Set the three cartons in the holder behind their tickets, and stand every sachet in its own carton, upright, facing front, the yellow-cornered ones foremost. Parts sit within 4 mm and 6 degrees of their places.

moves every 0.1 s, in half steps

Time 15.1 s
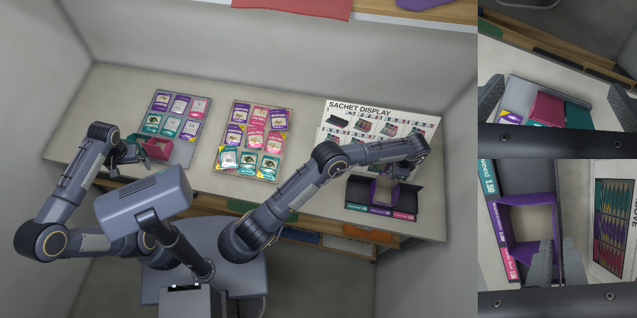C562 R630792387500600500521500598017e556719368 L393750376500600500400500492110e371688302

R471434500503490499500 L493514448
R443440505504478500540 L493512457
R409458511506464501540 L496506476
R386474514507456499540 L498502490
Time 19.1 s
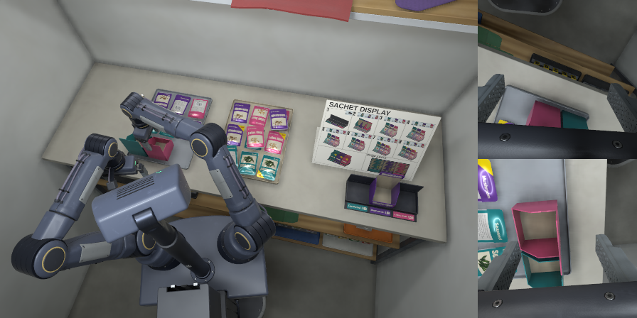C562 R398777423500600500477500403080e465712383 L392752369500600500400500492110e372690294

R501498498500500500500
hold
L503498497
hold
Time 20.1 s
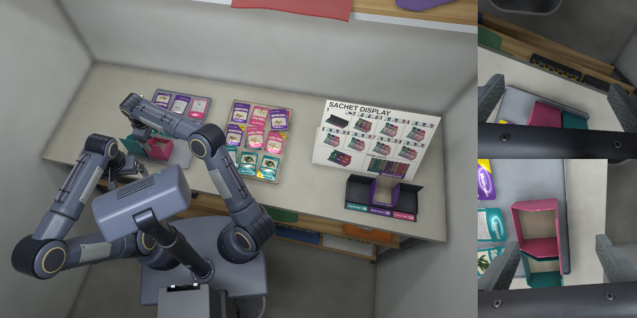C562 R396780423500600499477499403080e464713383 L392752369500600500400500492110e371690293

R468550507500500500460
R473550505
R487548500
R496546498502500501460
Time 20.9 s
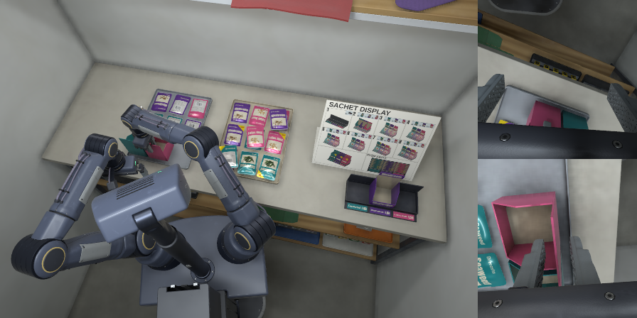C562 R391796425500600500476500403026e457721386 L392752369500600500400500492110e371690293

hold
R502498496500500500474
hold
hold
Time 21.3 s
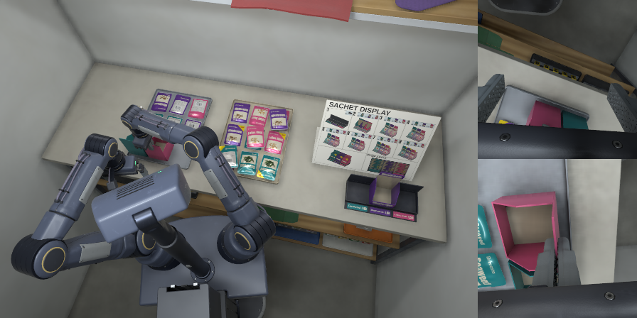C562 R391796424500600500476500403001e457721386 L392752369500600500400500492110e371690293

R503498499
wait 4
R505498498
hold
R505500498
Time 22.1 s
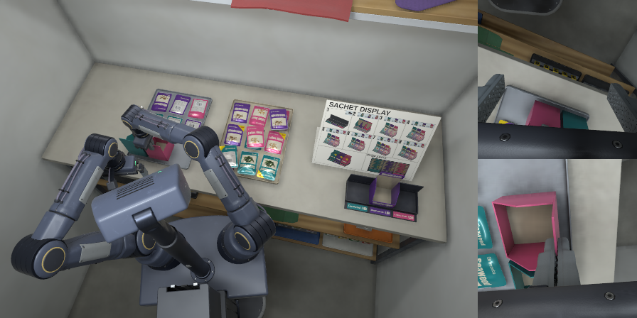C562 R392796424500600500476500403001e458721386 L392752369500600500400500492110e371690293

hold
hold
R503480499
R503456499
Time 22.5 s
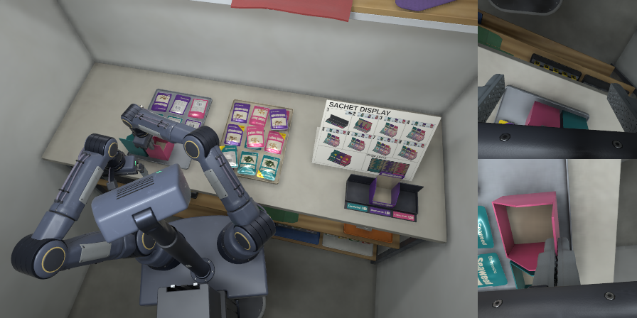C562 R392794425500600500476500403001e458721386 L392752369500600500400500492110e371690293

R501426498
R503404497
R514390498499504502500
R534390498499510502500
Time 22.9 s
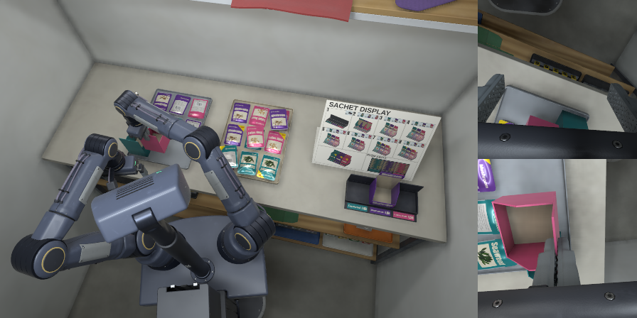C562 R393773425499600500474499404001e459716383 L392752369500600500400500492110e371690293

R568408500497520503500
R599428499496532505500
R617454499493538506500
R624464498494542504500
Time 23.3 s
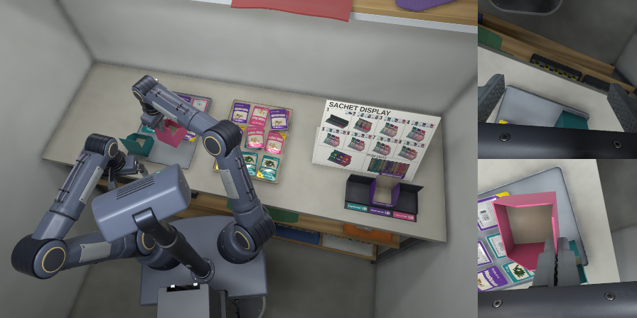C562 R415759425496600497452495413001e476703379 L392752369500600500400500492110e371690294

R624474498494542504500
R625478496493544501500
R628484495493546501500
R629486493493548501500
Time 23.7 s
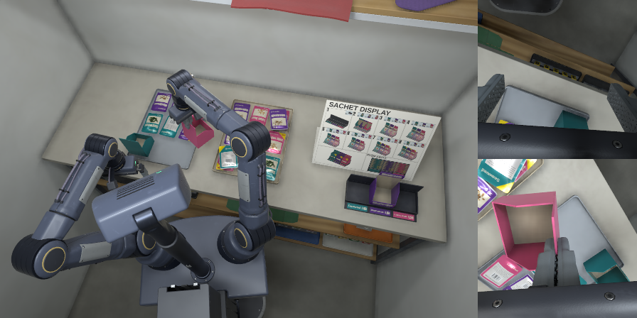C562 R441755424492600494426490434001e497694372 L392752369500600500400500492110e372690293

R629488493494548499500
R629490491494548499500
R626492490494548499500
R628492490493550497500
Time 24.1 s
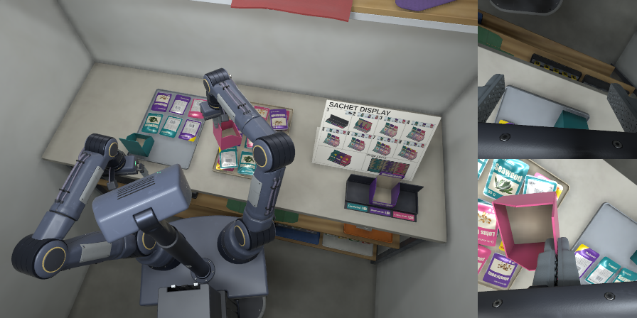C562 R469754423490599493407488465001e512689361 L392752369500600500400500492110e371690293

R626494490493548497500
R628496489495550497500
R625496487495550496500
R627496488494552493500
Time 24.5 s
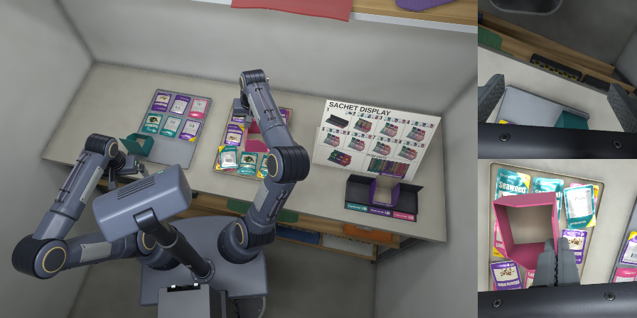C562 R496753421489599493401489503001e521688351 L392752369500600500400500492110e371690294

R625496487494552493500
R625496487496552494500
R626496485496554494500
R627498483496556494500
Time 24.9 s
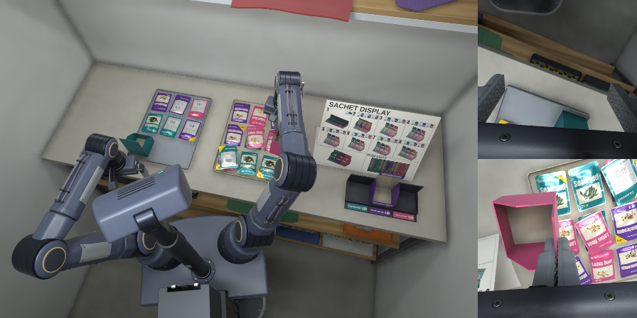C562 R524752418490599493410494543001e525688345 L392752369500600500400500492110e371690294

R625498483497556492500
R626498481497556492500
R626498481499556493500
R626498481500558491500
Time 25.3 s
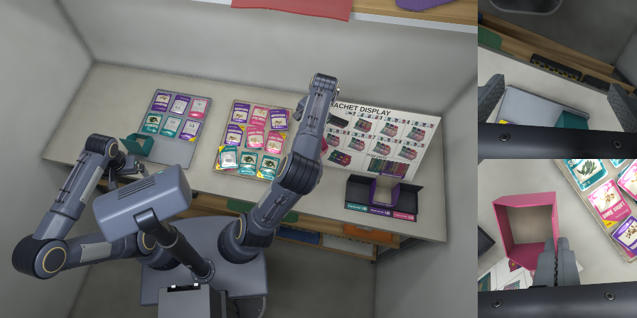C562 R551752415493600495435499576001e528688344 L392752369500600500400500492110e371690294

R627498482500558491500
R626498481502558492500
R615498480502554490500
R606498480502550490500
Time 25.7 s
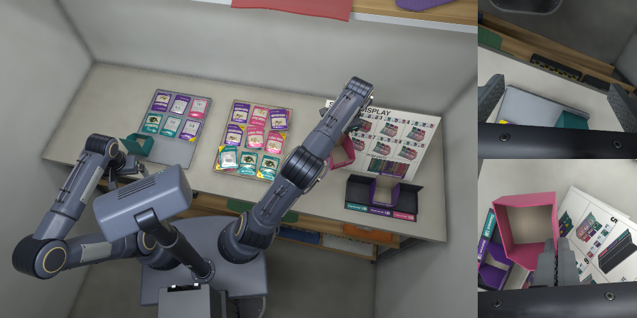C562 R577752411497600498472501596001e530691349 L393752369500600500400500492110e371690293

R582498485503540493500
R561496486503530495500
R533496491502516496500
hold
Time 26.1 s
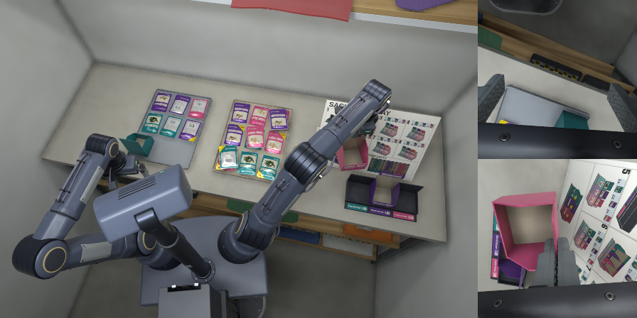C562 R589752409500600500491500600001e533693354 L393752369500600500400500492110e371690294

hold
hold
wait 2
R496500498
R495500497
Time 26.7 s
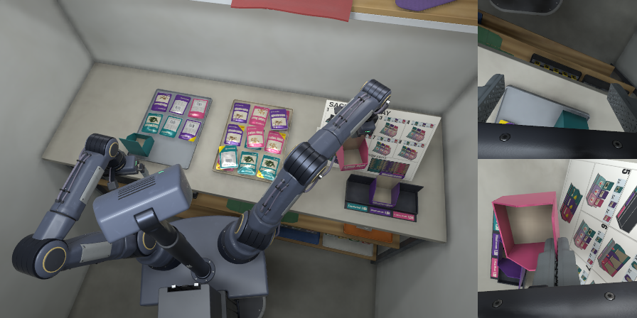C562 R588752409500600500491500600001e533693353 L393752369500600500400500492110e371690294

R496498498
hold
hold
hold
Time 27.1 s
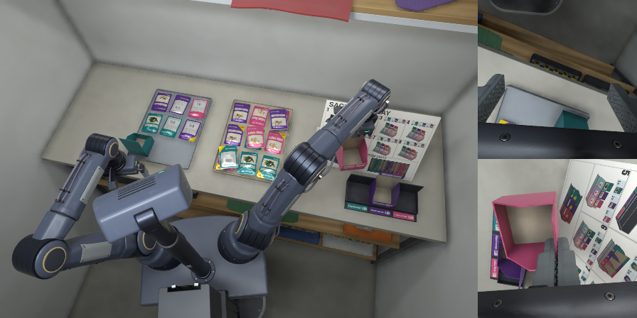C562 R588752409500600500490500600001e533693353 L393752369500600500400500492110e371690294

B501498496
B502492483
B504483466
B505476451
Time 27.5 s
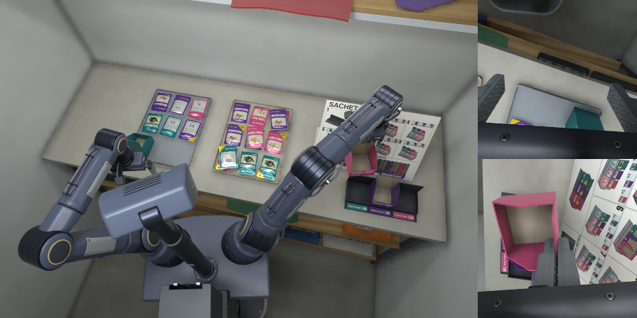C562 R599752401500600500497500600001e539693350 L401752374500600500400500499110e374690299

B506471441
B506468435
B506470438
B506474446
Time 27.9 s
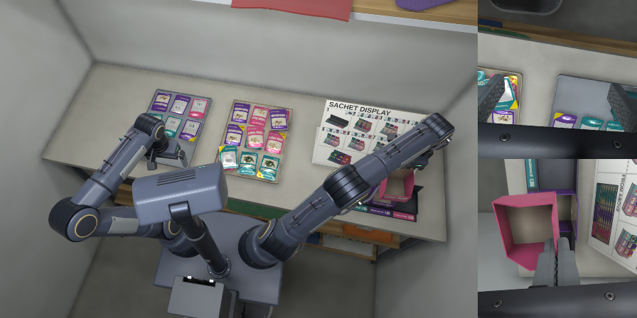C562 R627752375500600500516500599001e557693337 L427752385500600500401500517110e386690316

B505480459
B502489477
hold
hold
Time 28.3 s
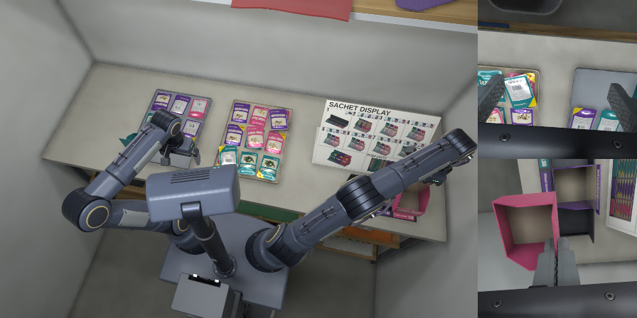C562 R634752366500600500522500598001e564693329 L435752387500600500403500523110e393690322

hold
hold
hold
hold
hold
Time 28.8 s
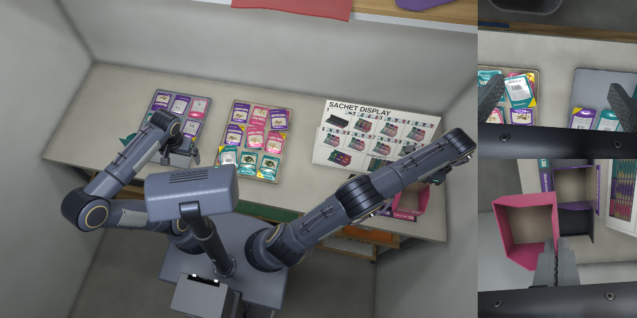C562 R634752366500600500521500598001e565693330 L436752387500600500403500523110e392690322

R526508505
R555520513
R574530519
R576534521
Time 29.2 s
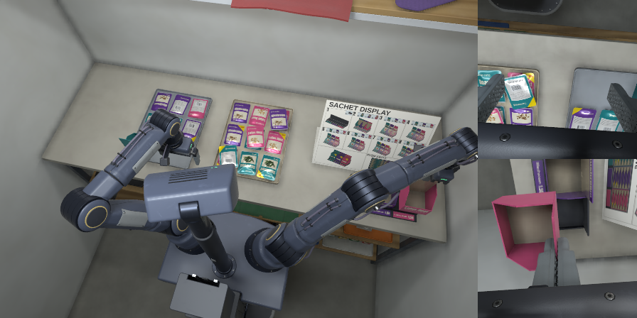C562 R644756368500600500522501598001e573700337 L435752388500600500403500523110e392690322

R555548525
R531562528
R513570530
R506574531
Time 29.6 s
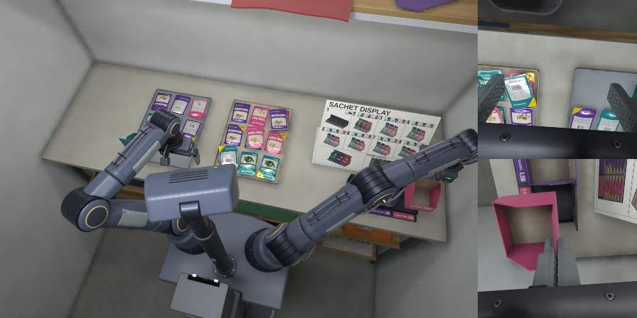C562 R653769375500600499521501598001e581710344 L436752388500600500403500523110e392690322

R502572531
R501572526
R500560518
R497550510
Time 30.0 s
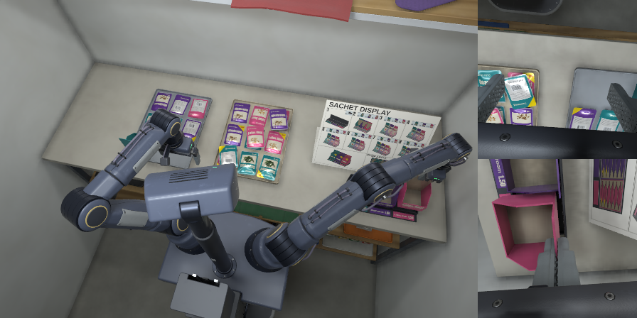C562 R653785380500600499521501598001e583715348 L436752388500600500403500523110e392690322

R495532505
R493520507
hold
hold
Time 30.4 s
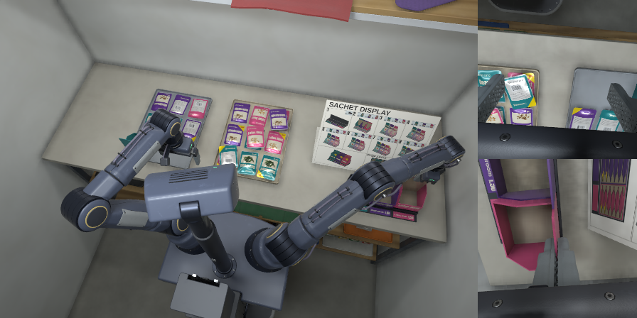C562 R653790382500600500521500598001e583716349 L436752388500600500403500523110e392690322

hold
R498498498
hold
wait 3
R498500496
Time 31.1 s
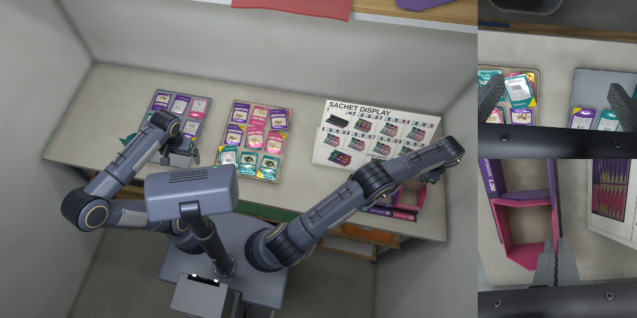C562 R653790382500600500521500598001e583716349 L436752388500600500403500523110e392690322

R498504498
R498506498
R498508498
R498508498
